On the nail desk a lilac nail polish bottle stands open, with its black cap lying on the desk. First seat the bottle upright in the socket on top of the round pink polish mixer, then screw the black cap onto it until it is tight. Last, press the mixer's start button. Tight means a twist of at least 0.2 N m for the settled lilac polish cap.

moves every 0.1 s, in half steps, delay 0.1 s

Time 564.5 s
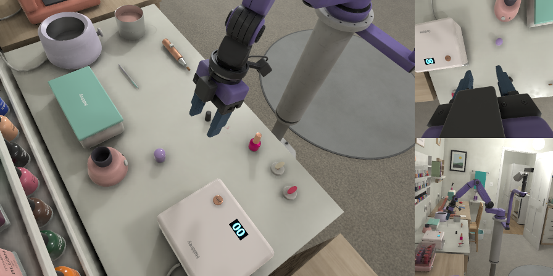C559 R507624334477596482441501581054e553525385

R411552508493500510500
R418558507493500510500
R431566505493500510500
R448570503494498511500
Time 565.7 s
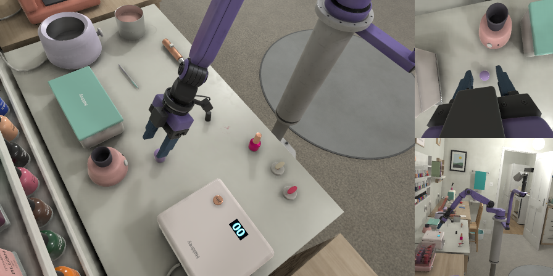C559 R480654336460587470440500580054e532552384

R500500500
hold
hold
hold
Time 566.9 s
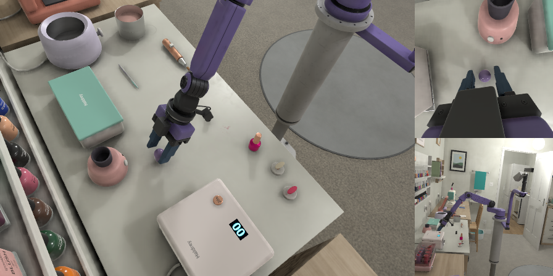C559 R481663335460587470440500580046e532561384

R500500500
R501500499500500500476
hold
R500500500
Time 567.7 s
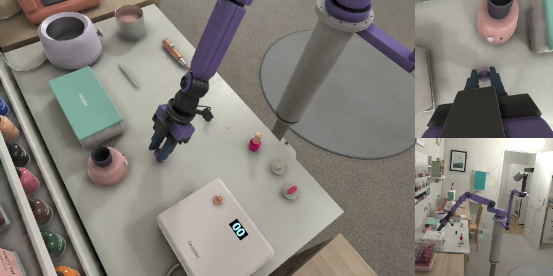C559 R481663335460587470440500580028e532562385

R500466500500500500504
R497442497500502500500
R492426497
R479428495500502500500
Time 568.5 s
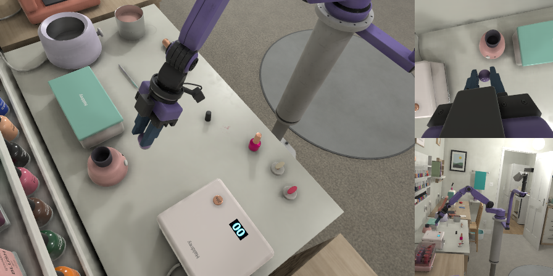C559 R472640333459587471442500581028e533545384

R413490475500502500500
R423498477
R437500483499502501500
R452504488499504501500
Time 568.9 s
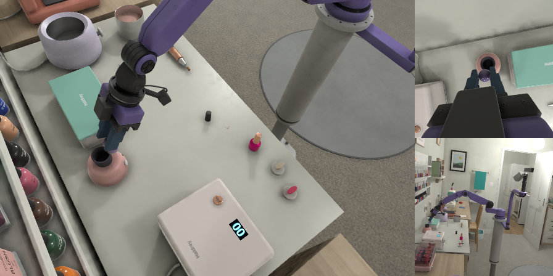C559 R454638328460587472443500582028e525558382

R469510494
R483512497501502501500
hold
R499502499
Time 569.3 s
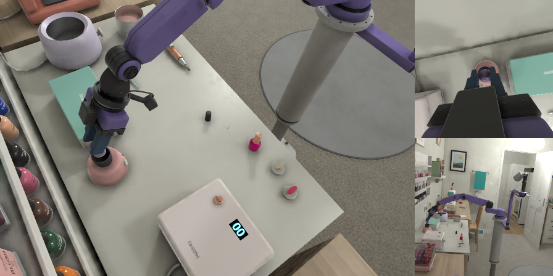C559 R448640327459587473445500583028e522567381

hold
hold
hold
hold
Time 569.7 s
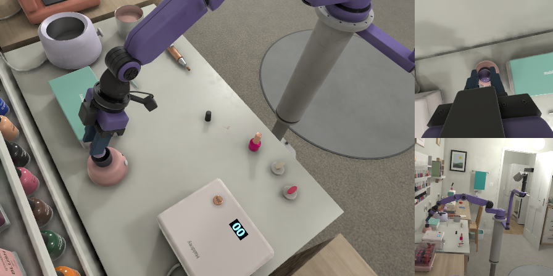C559 R448640327459587473445500583028e522568380

hold
R500512500
R500524500
R500530500
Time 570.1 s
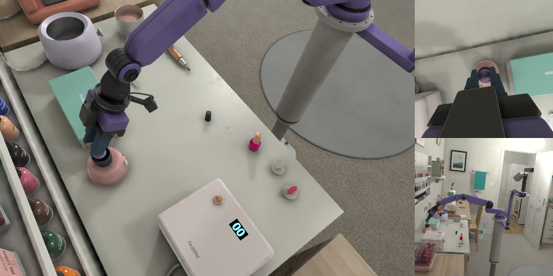C559 R448642327459587473445500583028e522569380

R500532500
R500526500
R500518500
hold
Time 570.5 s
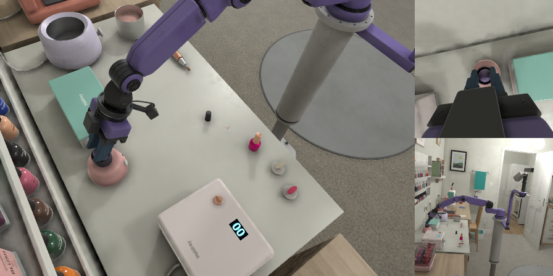C559 R448648327459587473445500583028e522573380

hold
hold
R500502500500500500516
hold
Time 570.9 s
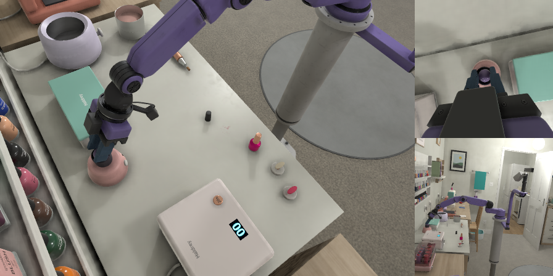C559 R448649327458587473445500583028e522574380

hold
hold
hold
hold
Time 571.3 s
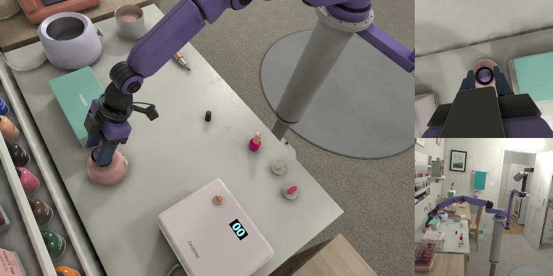C559 R448649327459587473445500583044e522574380

hold
hold
R500484500
R503466500
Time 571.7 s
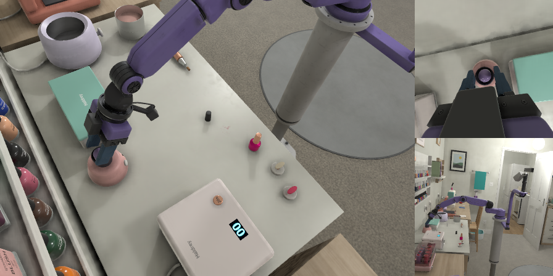C559 R448649327459587473445500583044e522574380

R515456510
R532454522500498500500e514426526
R554472537e520424541
R571496548500498500500e527430543
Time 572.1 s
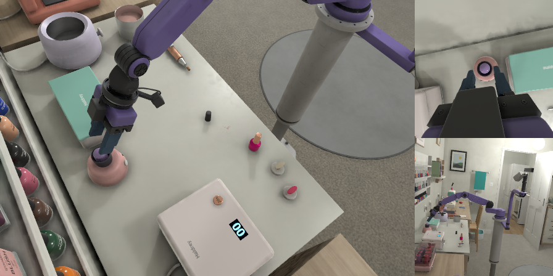C559 R453639330458587472444500583044e523562383

R579506554500496500500e530434537
R582508554e530438532
R578510550e530452529
R572508547500498497500
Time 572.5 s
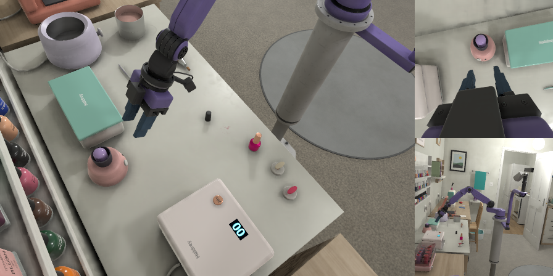C559 R471640342459586471443500582044e530547391

R568508545
R566508543500498500500
R561508541500498500500
R550508532e529494530
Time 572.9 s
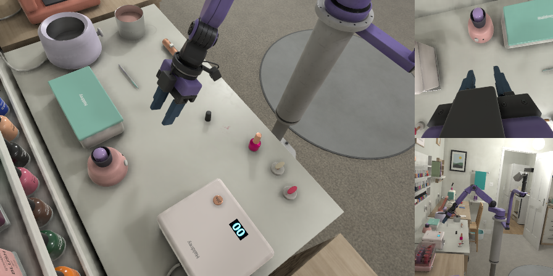C559 R486642352459586470441500581044e537541399

R538506522e519492517
R531504518500498500500e515492513
R528502518e511490509
R527502516e510488504
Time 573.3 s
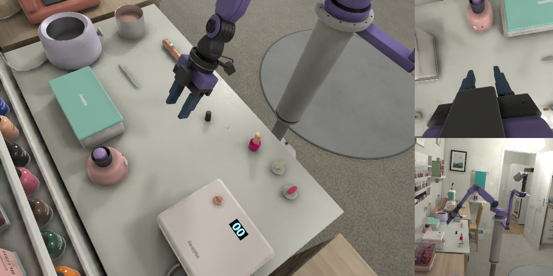C559 R494643357460586470440500580044e543540405

R525504518e508488503
R528504520e508488503
R529504519e510486502
R531506521501498499500e510488502
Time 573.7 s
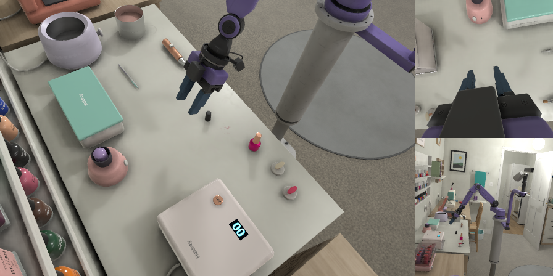C559 R500643361460586470440500580044e546537406

R531504521e510488502
R531504521e510488502
R535514522e507496496
R543534528500498500500e505508487
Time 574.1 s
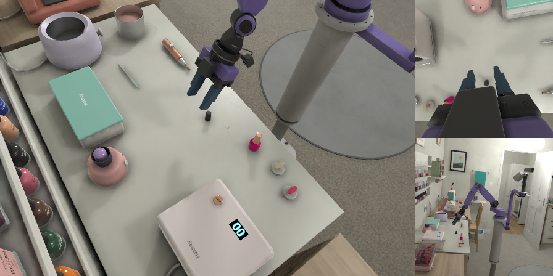C559 R507645366460587470439500580044e548535407

R540548525e496522479
R525550515500498500500e491532476
R511544506e489532480
R503532503501498501500
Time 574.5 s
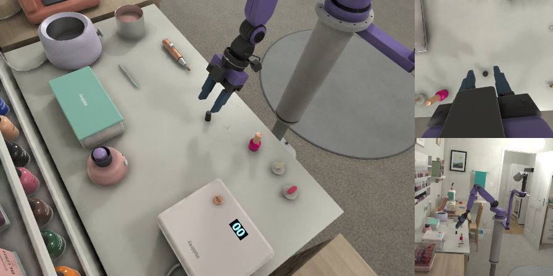C559 R514655370461587470438499579044e547539402

R500520500
hold
hold
R500500500
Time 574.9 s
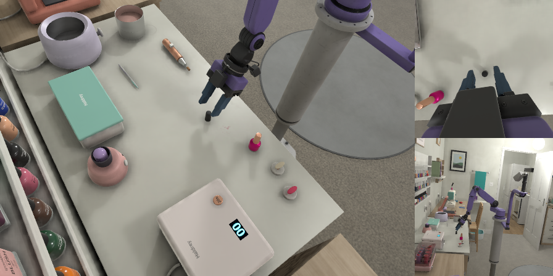C559 R515658370460587470437499578044e546543400

hold
hold
hold
hold
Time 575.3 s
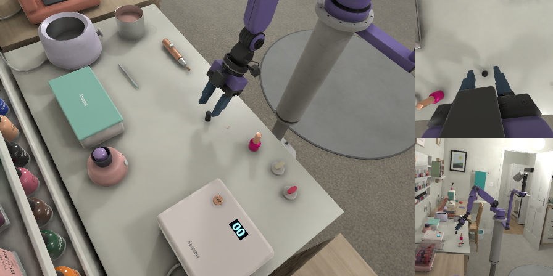C559 R515658370460587470437499578044e546543400

hold
R500500500499508499500
R500502503499518499500
R500502503499524499500
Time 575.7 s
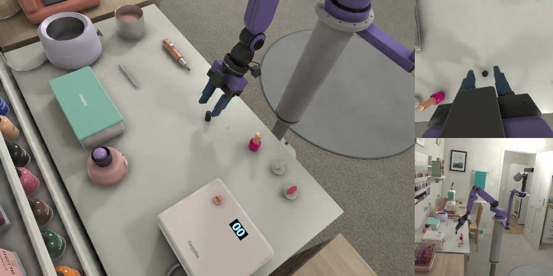C559 R515658370460587471441500581044e546543400

R499500501500522500500
R500500500500512500500
R500500500500504500500
hold
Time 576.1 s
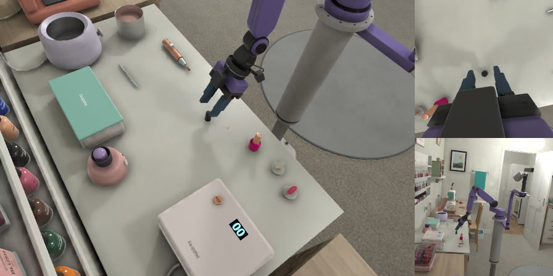C559 R514659370456587476452500588044e547543396

hold
hold
hold
hold
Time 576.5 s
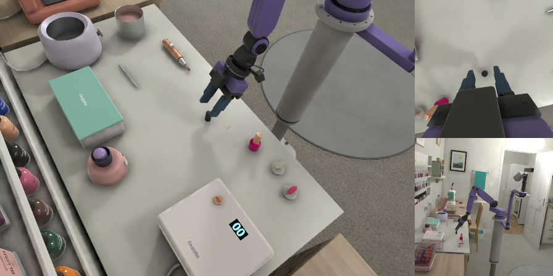C559 R514659370456587476452500588044e547543396

R501512499500500500491
R501524499
R499532499
R499534499
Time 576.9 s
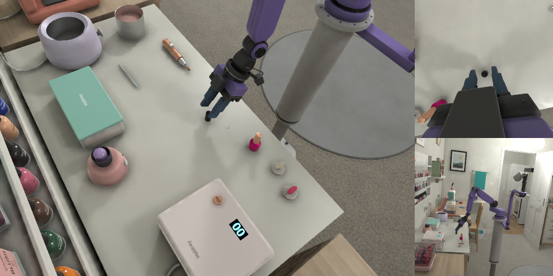C559 R515662370456587476452500588035e547546395

R499528499
R500520500
R500510500501500501500
hold
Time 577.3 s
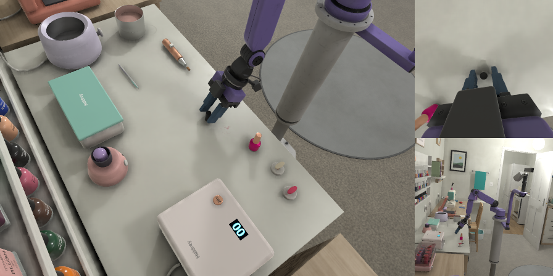C559 R514668370456587476452500588035e546552395

hold
R500500500500500500465
hold
hold
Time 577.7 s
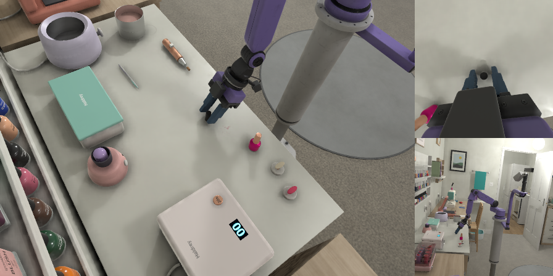C559 R514668370456587477452499588035e546552394

hold
hold
hold
hold
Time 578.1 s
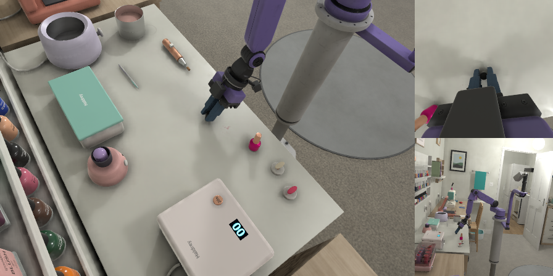C559 R514668370456587477452499588017e546552394

R501484501499500499500
R501464501
R499442499e505444511
R493424496e505428511
